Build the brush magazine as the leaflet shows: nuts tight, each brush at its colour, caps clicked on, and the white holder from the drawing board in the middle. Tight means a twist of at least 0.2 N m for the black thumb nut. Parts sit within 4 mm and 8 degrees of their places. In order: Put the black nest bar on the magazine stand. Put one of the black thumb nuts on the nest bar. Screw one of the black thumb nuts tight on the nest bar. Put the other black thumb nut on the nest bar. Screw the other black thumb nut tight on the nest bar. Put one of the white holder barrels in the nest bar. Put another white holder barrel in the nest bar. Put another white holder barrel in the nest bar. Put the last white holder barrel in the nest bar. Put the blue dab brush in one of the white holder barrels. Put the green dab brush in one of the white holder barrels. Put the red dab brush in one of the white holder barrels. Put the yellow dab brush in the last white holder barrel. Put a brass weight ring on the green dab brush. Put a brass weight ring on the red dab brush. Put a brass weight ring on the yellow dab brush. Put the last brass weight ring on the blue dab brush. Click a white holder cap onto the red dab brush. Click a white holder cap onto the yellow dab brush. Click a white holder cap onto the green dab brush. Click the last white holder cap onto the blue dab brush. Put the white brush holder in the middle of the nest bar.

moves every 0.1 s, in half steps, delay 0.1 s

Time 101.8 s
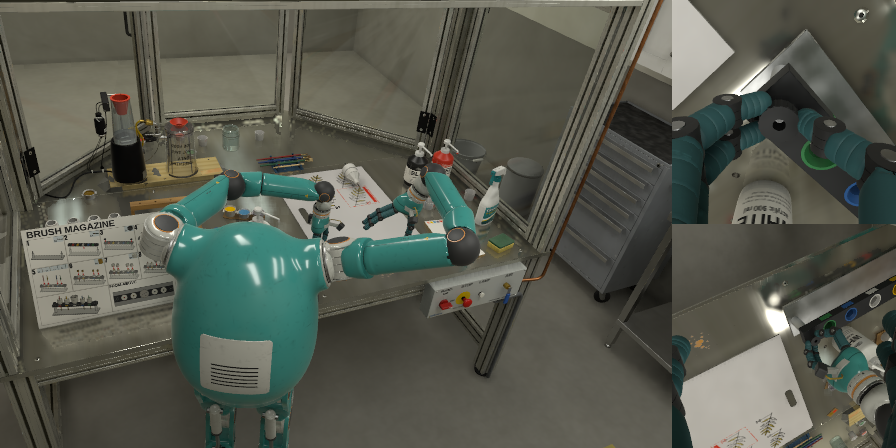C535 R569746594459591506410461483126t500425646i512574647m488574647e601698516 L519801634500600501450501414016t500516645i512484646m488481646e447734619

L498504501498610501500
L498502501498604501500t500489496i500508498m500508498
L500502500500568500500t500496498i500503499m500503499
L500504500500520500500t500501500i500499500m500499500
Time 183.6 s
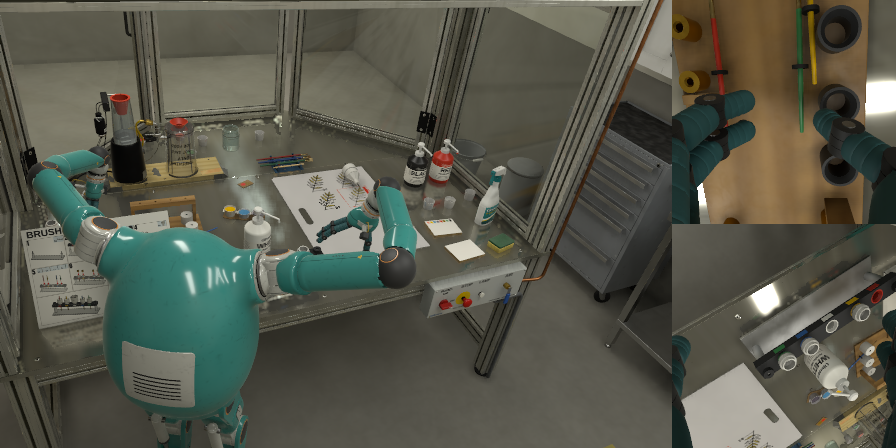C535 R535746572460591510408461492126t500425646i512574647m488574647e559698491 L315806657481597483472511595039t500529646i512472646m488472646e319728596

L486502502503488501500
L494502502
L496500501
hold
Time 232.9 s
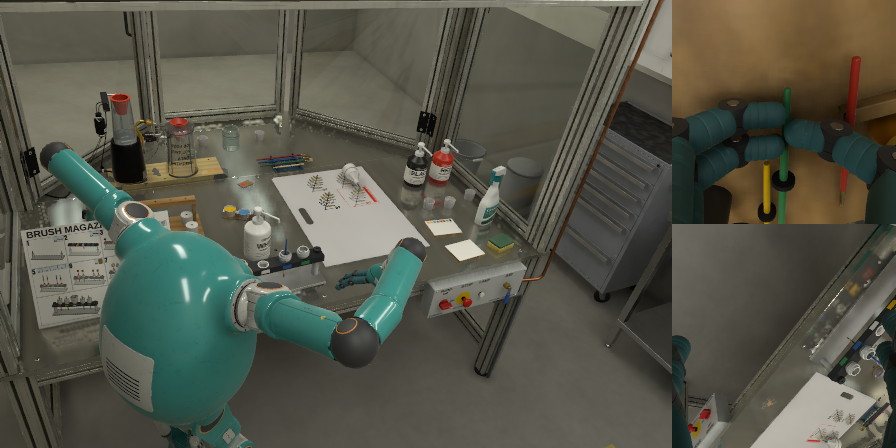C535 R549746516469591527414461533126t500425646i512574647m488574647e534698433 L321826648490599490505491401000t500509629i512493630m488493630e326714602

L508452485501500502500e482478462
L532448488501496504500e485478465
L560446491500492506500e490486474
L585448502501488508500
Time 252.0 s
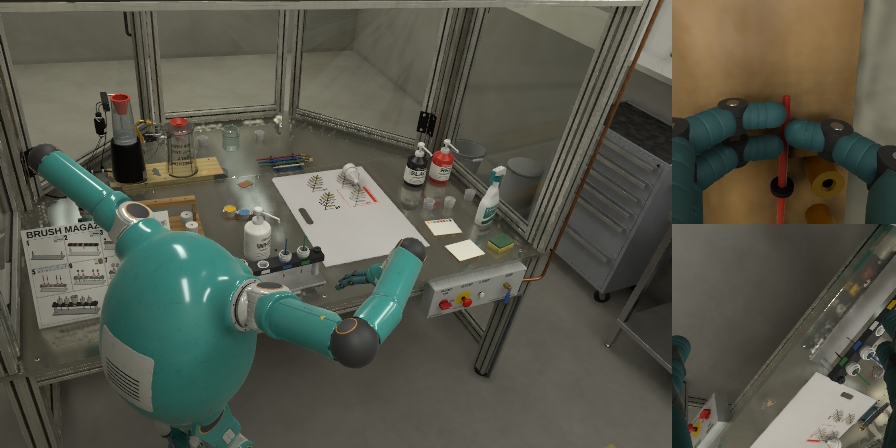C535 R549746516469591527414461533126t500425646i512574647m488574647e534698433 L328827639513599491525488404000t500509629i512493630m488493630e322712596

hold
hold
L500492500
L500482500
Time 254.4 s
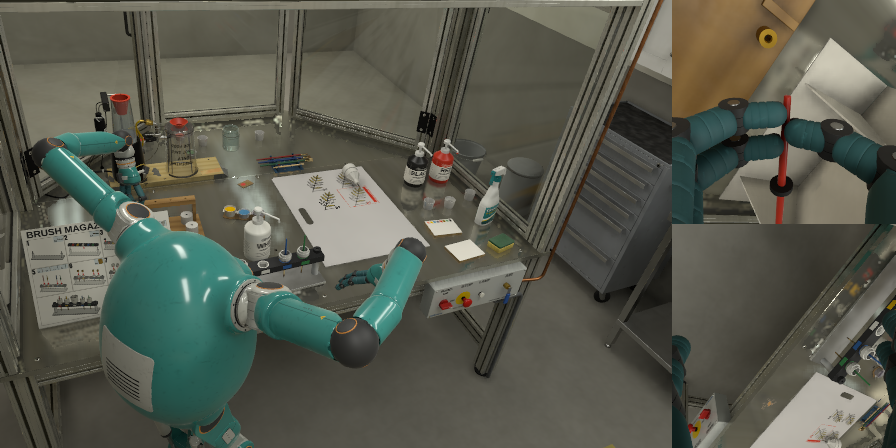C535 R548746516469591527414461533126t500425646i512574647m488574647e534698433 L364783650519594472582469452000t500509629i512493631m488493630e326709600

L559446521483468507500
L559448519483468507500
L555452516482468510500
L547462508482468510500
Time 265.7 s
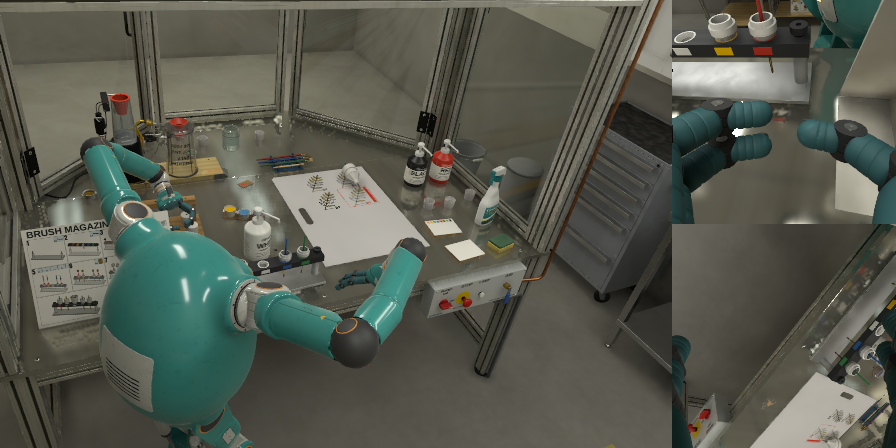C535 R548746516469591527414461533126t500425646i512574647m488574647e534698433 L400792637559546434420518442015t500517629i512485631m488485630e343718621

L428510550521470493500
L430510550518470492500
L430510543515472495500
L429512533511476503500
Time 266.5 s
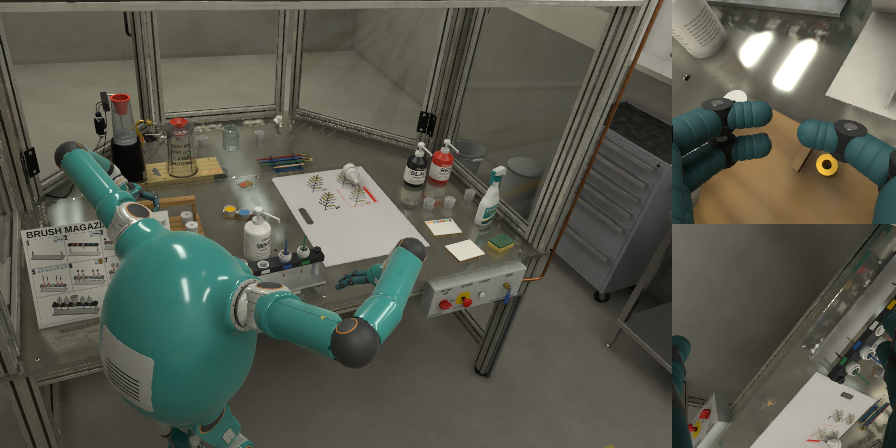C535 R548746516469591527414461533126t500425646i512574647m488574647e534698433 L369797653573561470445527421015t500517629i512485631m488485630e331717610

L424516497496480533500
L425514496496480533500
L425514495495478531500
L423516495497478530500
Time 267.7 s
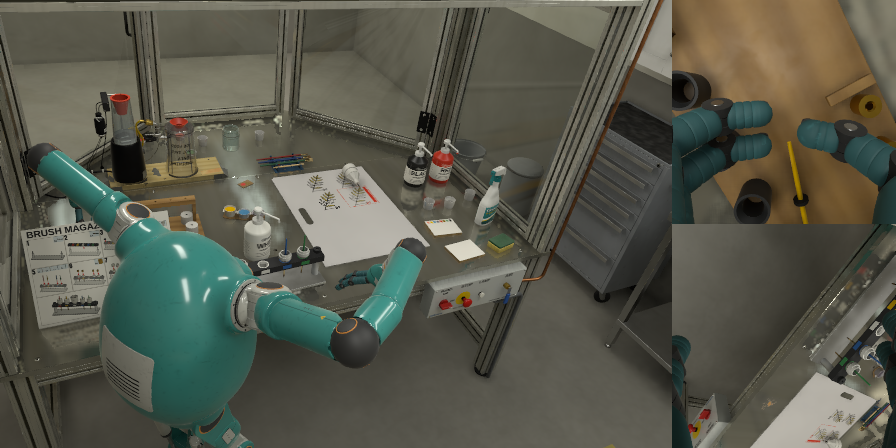C535 R548746516469591527414461533126t500425646i512574647m488574647e534698433 L318809651529596497487500401015t500517629i512485631m488485630e322711594

L432516497507476523500e497492490
L442514495508480518500
L459508496506486513500
L477506499503490510500
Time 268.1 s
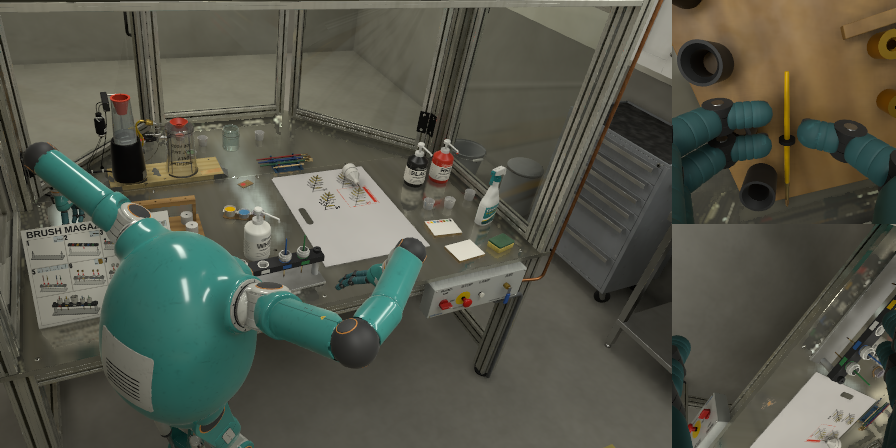C535 R548746516469591527414461533126t500425646i512574647m488574647e534698433 L303811650514599505503505400015t500517629i512485631m488485630e321709592

L490504501
hold
hold
L500500500
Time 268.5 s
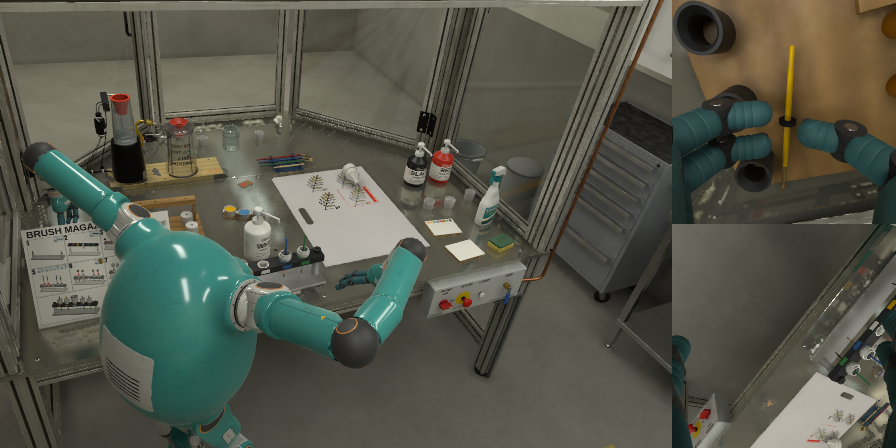C535 R548746516469591527414461533126t500425646i512574647m488574647e534698433 L301812650511599507506506400015t500517629i512485631m488485630e321709592

hold
L508506499
L518516498
L528528497
L532536496499500498500
L525542498
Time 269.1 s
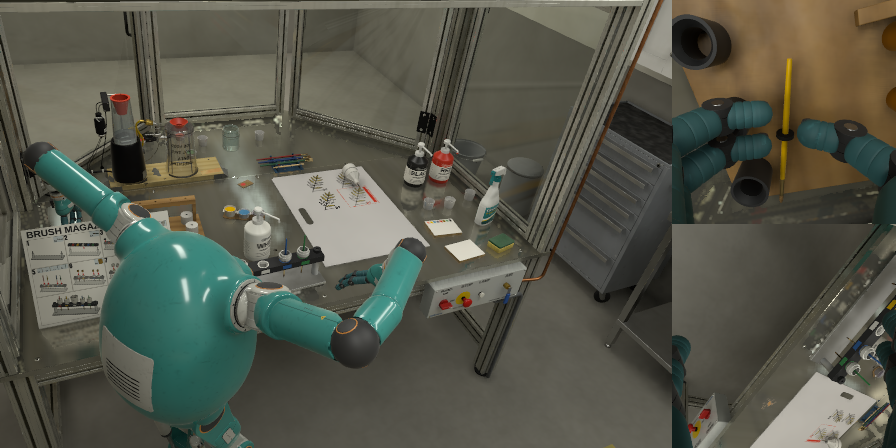C535 R549746516469591527414461533126t500425646i512574647m488574647e534698433 L306817650511599507506506400015t500517629i512485631m488485630e322710594

L513542502
L505538503
L503530501
L502520499
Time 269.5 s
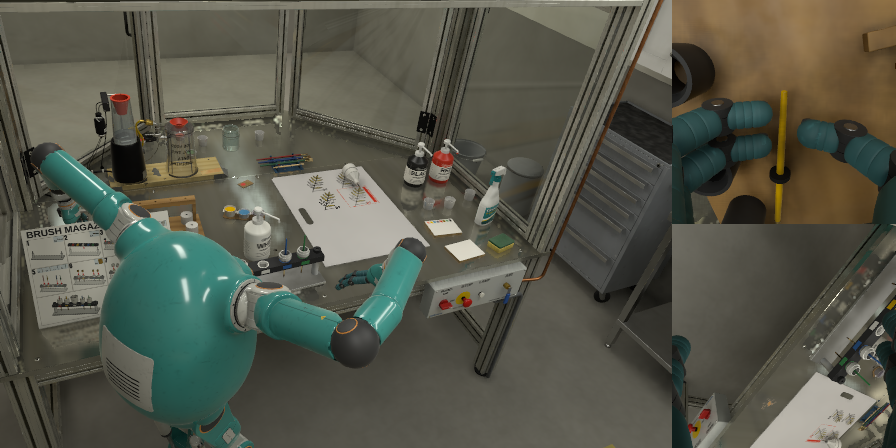C535 R548746516469591527414461533126t500425646i512574647m488574647e534698433 L308825650511599506506506400015t500517629i512485631m488485630e324714600

L501512502
hold
hold
hold
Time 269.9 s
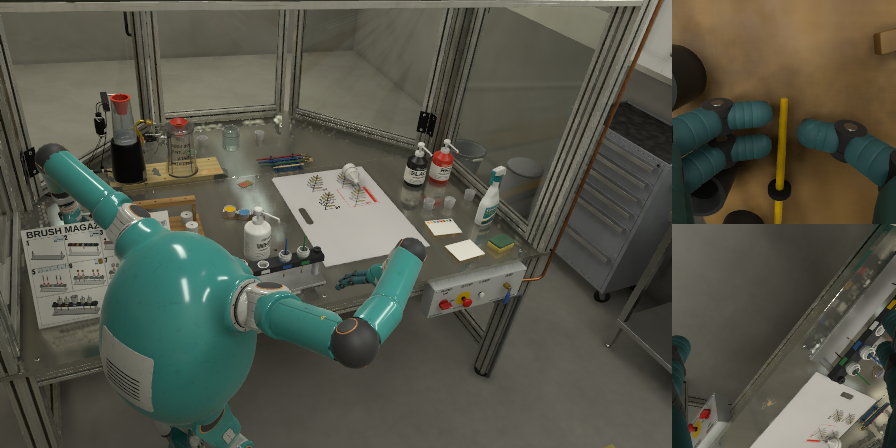C535 R548746516469591527414461533126t500425646i512574647m488574647e534698433 L309827650511599506506506400015t500517629i512485631m488485630e325714601

L501502502
Lt500495500i500504500m500504500
L501502502t500494500i500505500
Li500505500m500505500
Lt500496500i500505500m500505500
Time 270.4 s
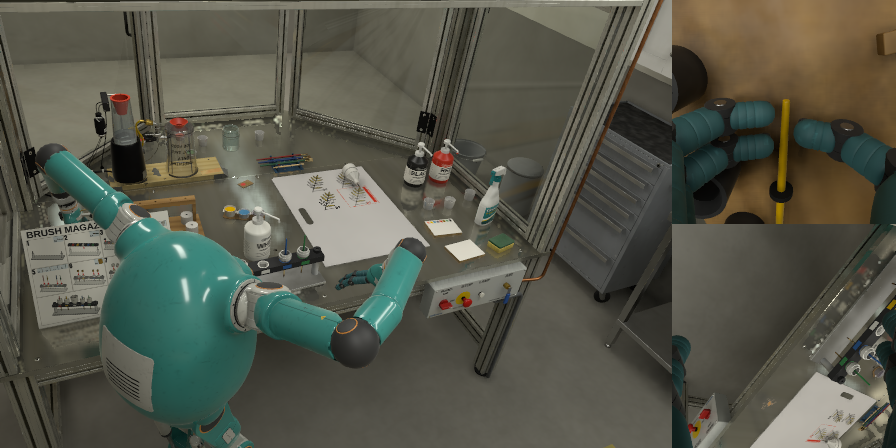C535 R549746516469591527414461533126t500425646i512574647m488574647e534698433 L309828650511599506506506400007t500513630i512488631m488488630e325715601

Lt500497500i500505500m500505500
Lt500497500i500505500m500505500
Lt500496500i500505500m500505500
Lt500500499i500501499m500500499
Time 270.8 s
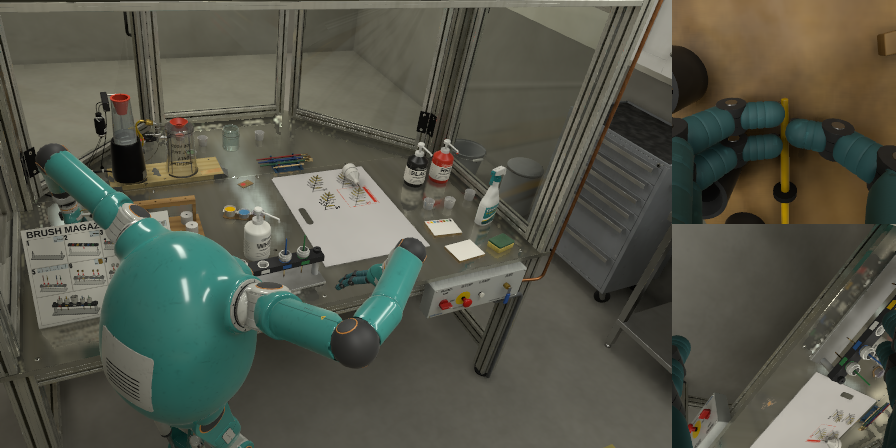C535 R548746516469591527414461533126t500425646i512574647m488574647e534698433 L309828650511599506506506400000t500509630i512493631m488493631e325715601

Lt500498498i500502498m500501499
Lt500497496i500504496m500502497
Lt500494497i500505498m500505498
hold
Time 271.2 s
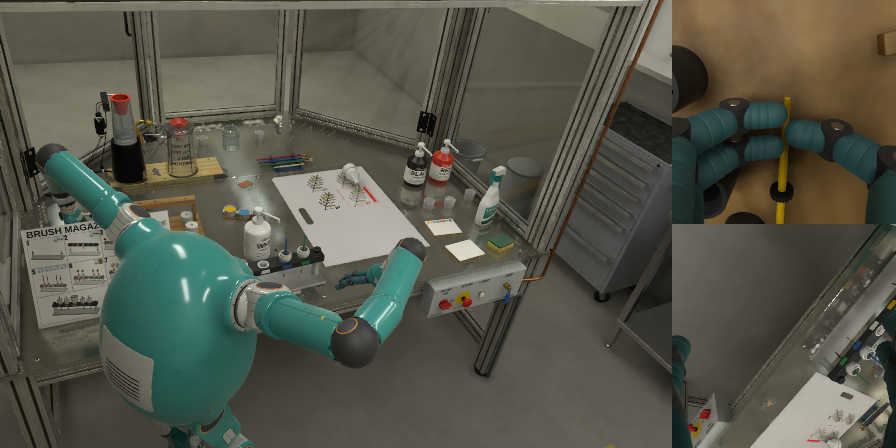C535 R548746516469591527414461533126t500425646i512574647m488574647e534698433 L309828650511599506506506400000t500509629i512494630m488493630e325715601

Li500503499
hold
Li500502499
Li500502499m500506497
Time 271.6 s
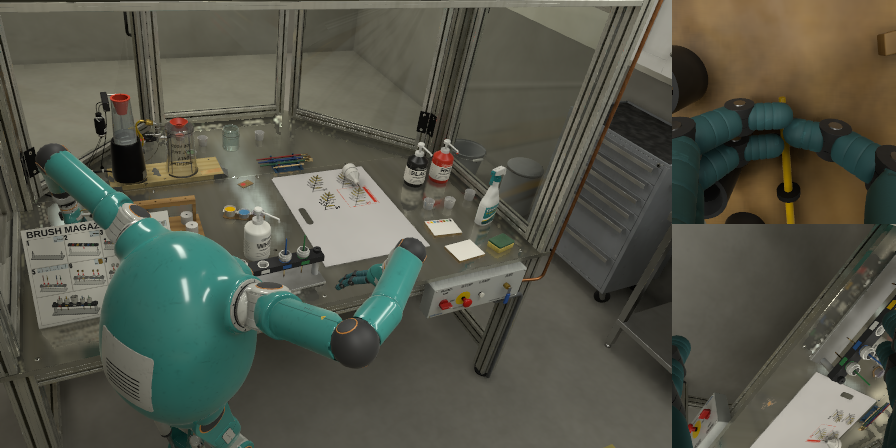C535 R548746516469591527414461533126t500425646i512574647m488574647e534698433 L309828650511599506506506400000t500508630i512497629m488493631e325715601

hold
Lt500496498m500505498
Lt500499499i500500499m500502499
Lt500501500i500499500m500499500
Lt500503500i500497500m500498500
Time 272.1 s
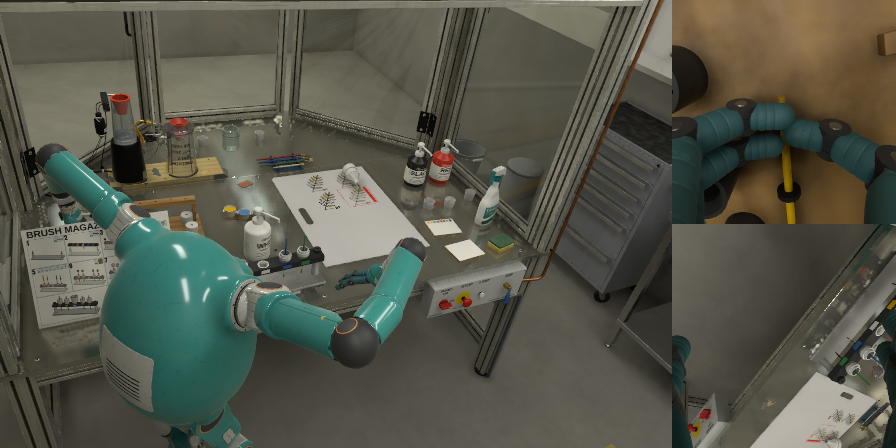C535 R548746516469591527414461533126t500425646i512574647m488574647e534698433 L309828650511599506506506400000t500508630i512498629m488493631e325715601

Lt500504500i500496501m500496500
Lt500508500i500489501m500492500
Li500490501
Lt500504500i500492501
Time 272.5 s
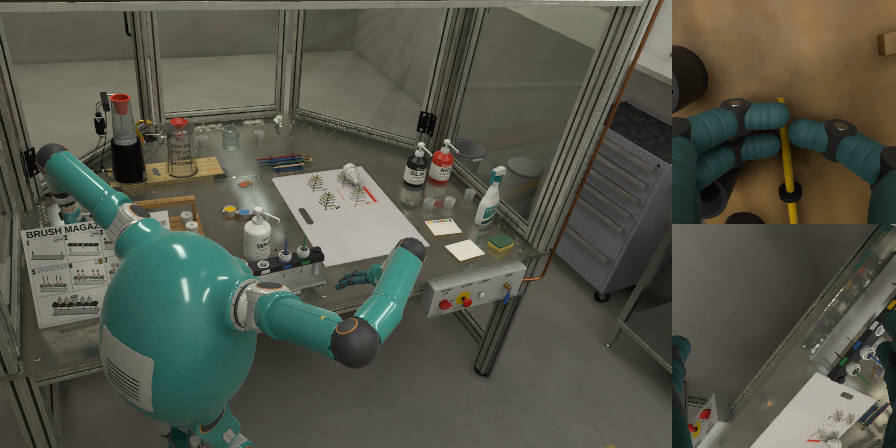C535 R548746516469591527414461533126t500425646i512574647m488574647e534698433 L309828650511599506506506400004t500513630i512493629m488489631e325715601

hold
Li500498501
hold
hold
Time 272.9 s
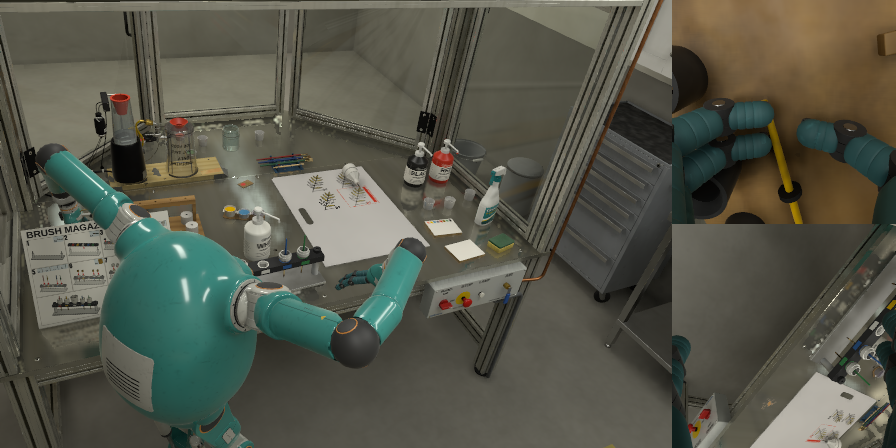C535 R549746516469591527414461533126t500425646i512574647m488574647e534698433 L309828650511599506506506400015t500517630i512485630m488485631e325715601

hold
L499500496
L499500492
L499500490
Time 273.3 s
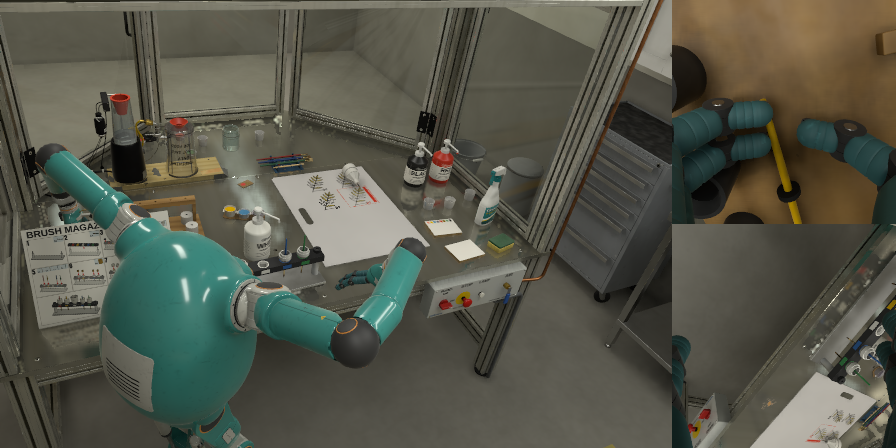C535 R548746516469591527414461533126t500425646i512574647m488574647e534698433 L309828650511599506506506400015t500517630i512485631m488484631e325714601

L496500489
L494500487
L494500487500498500500
L493500490
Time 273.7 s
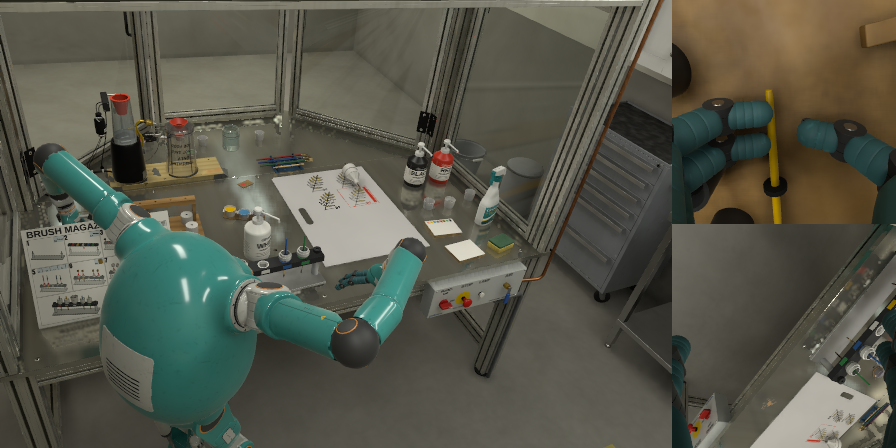C535 R548746516469591527414461533126t500425646i512574647m488574647e534698433 L308828647511599507507506400015t500517630i512485631m488484631e324714599

L493500490
L493500492
L496502493
hold
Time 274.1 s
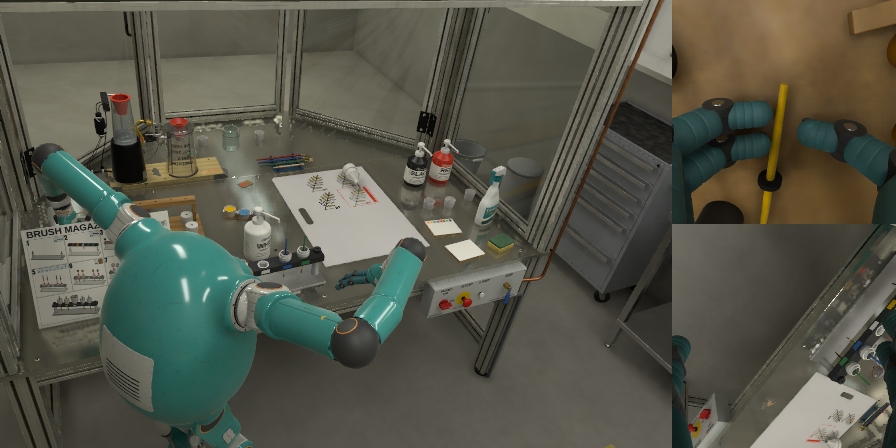C535 R548746516469591527414461533126t500425646i512574647m488574647e534698433 L306828645511599507507506400015t500517630i512485631m488484631e323713599

hold
L500500500
hold
R499498498 L501498502502502499500
L501498502501508504500
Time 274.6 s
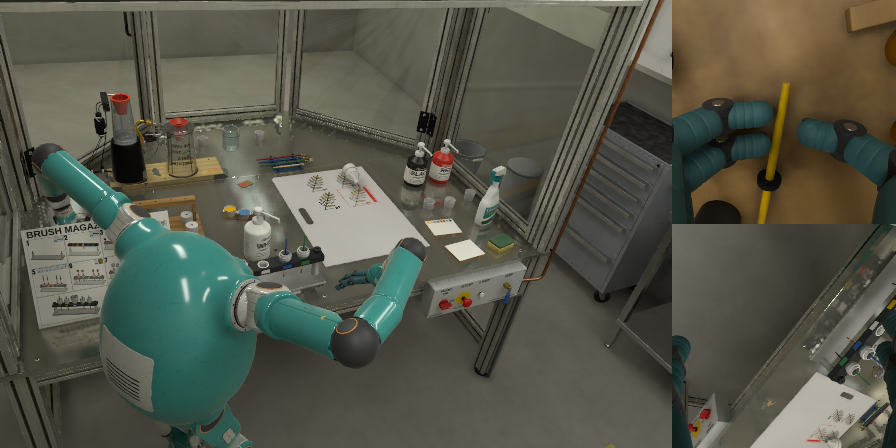C535 R548746516469591527414461533126t500425646i512574647m488574647e534698433 L306828645511599507507506400015t500517630i512485631m488484631e323713599

R500498500 L501498504501512508500
L499500504501514508500
L499502504502514508500
L501502504502510506500
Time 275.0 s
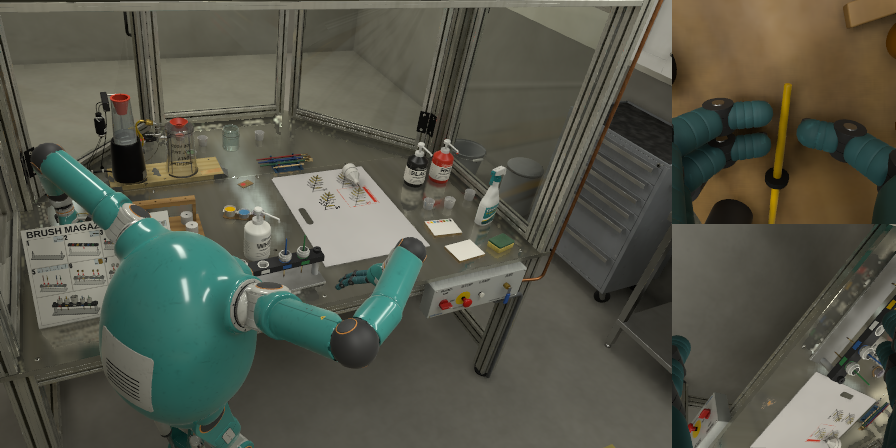C535 R548746516469591527414461533126t500425646i512574647m488574647e534698433 L306828646507600507498507400015t500517630i512485631m488484631e323713598

hold
hold
Lt500495500i500504500m500505500
Lt500494500i500505500m500506500
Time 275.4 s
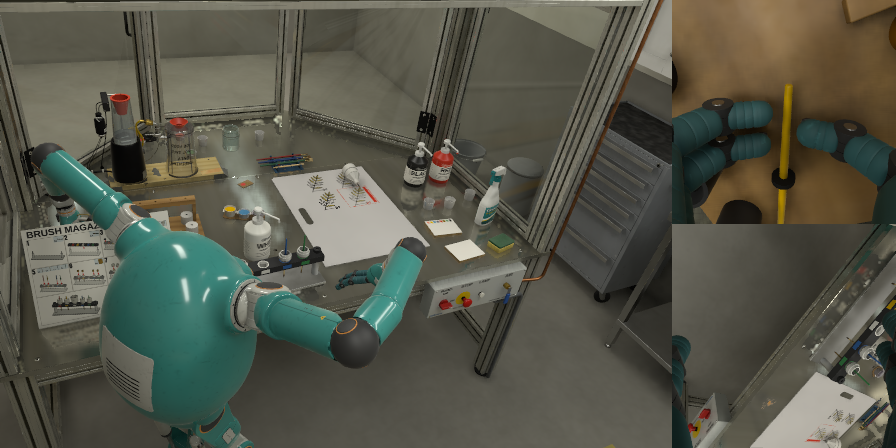C535 R548746516469591527414461533126t500425646i512574647m488574647e534698433 L306828646506600507494507400013t500516630i512486631m488485631e323713598

Li500505500
Lt500496500i500505500m500506500
Lt500497500i500505500m500506500
Lt500496500i500505500m500506500
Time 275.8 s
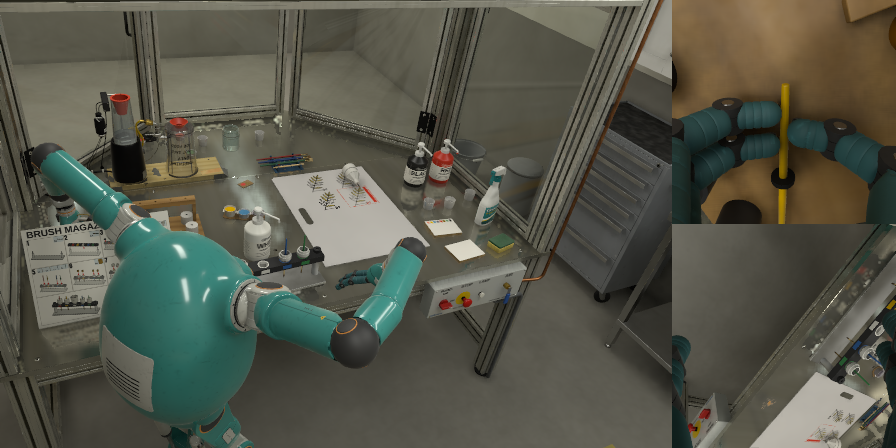C535 R548746516469591527414461533126t500425646i512574647m488574647e534698433 L306828646506600507494507400001t500510630i512492631m488492631e323713598

Lt500496499i500504499m500504499
Lt500499498i500501499m500502498
Lt500498497i500501499m500504497
Lt500496496i500502498m500505496
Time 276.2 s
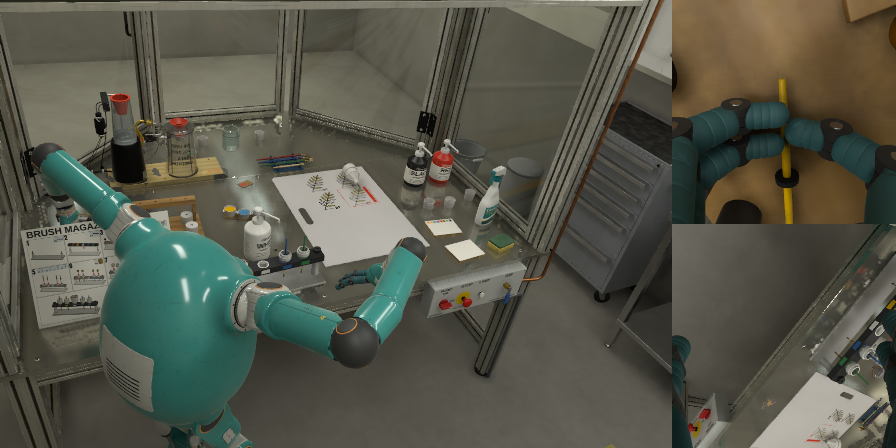C535 R548746516469591527414461533126t500425646i512574647m488574647e534698433 L306828646506600507494507400000t500510630i512495630m488493632e323713598

hold
Lt500494497i500503499m500506497
L500498500t500495497
hold
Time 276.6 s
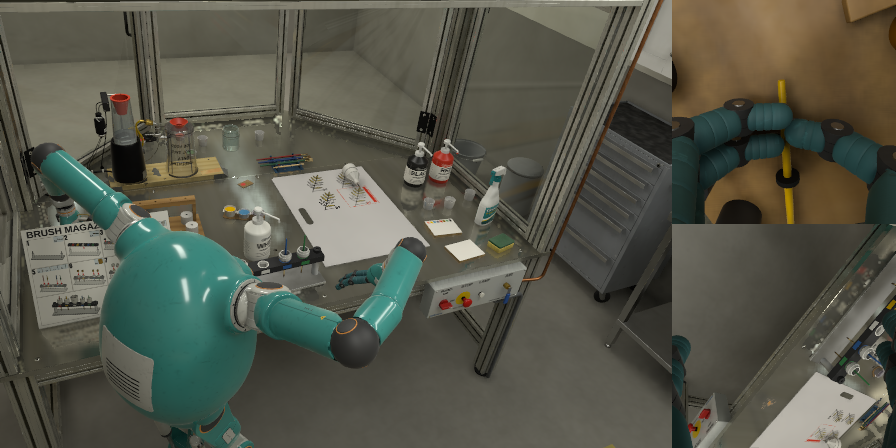C535 R548746516469591527414461533126t500425646i512574647m488574647e534698433 L306828646506600507494507400000t500509630i512497629m488493632e323713598

Lt500495497m500507496
hold
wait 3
L499502498
hold
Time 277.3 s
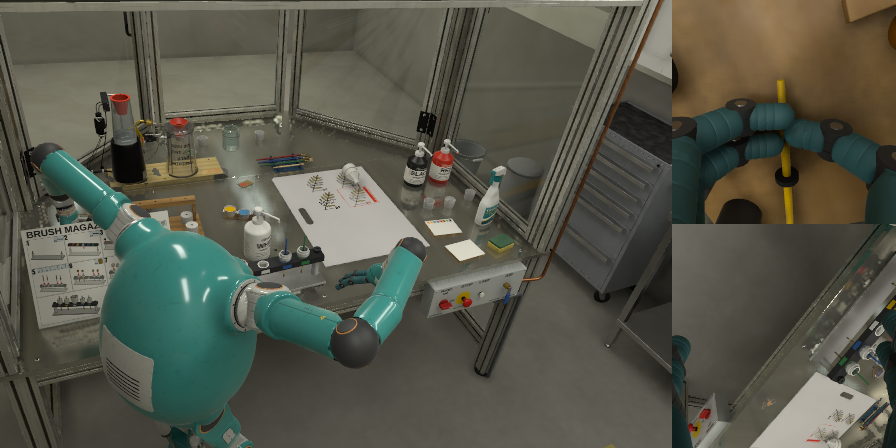C535 R548746516469591527414461533126t500425646i512574647m488574647e534698433 L306828646506600507494507400000t500509630i512498629m488493632e323712598

hold
hold
L497496499500500494500
L497492499501500489500
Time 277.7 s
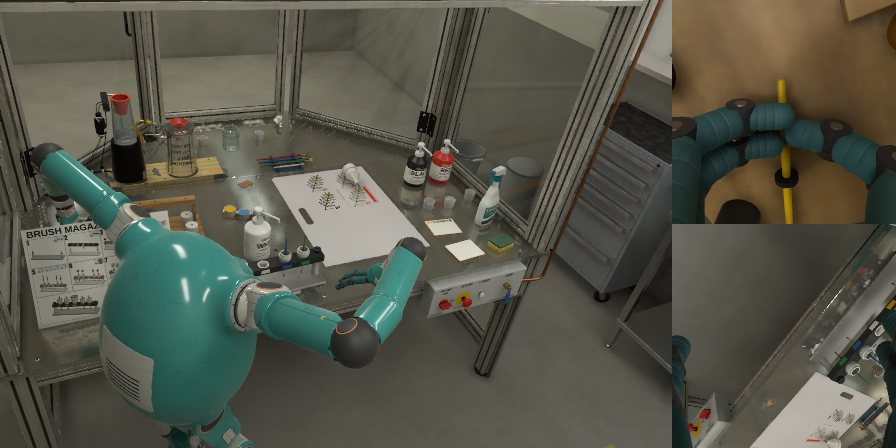C535 R548746516469591527414461533126t500425646i512574647m488574647e534698433 L306828646507599507495507400000t500509630i512498629m488493632e323713598

L500490500501500489500
L501492502501500489500t500496498m500506497
L499494503t500499499m500502499
Lt500501500i500499500m500499500
